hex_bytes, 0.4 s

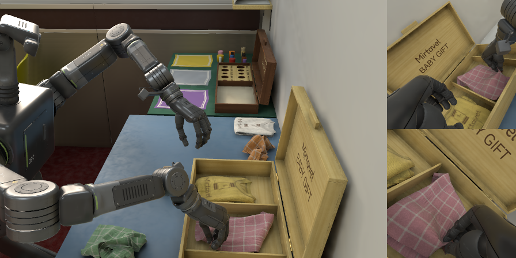R 42 717 741, 0 100 -1, 100 0 4, 0, tips 11 40 125, 20 51 126, 2 49 126, -13 46 122, -27 49 109. L -11 569 983, 11 98 -18, -82 19 54, 31, tips 15 -24 124, 21 -70 126, 4 -70 125, -13 -71 122, -27 -72 109. Base. Camera 1561, -1 47 88, 100 1 0

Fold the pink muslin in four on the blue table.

81181871C800800800FFF7F978084D80B84382080081B812800800800800800800800800800800800800AD0800800800800800800800800800800800800800800800800800800
